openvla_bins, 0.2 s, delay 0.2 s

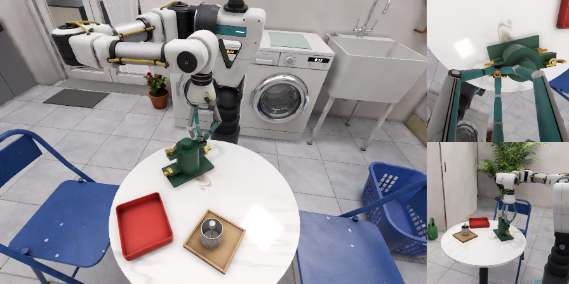R -41 -17 720, -4 76 65, -99 -11 7, 11, tips 0 -12 199, 10 6 198, -11 6 199. Camera 594, 4 -76 -65

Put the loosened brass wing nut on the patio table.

128 128 128 131 67 75 0 128 128 128 128 128 128 128 128 128
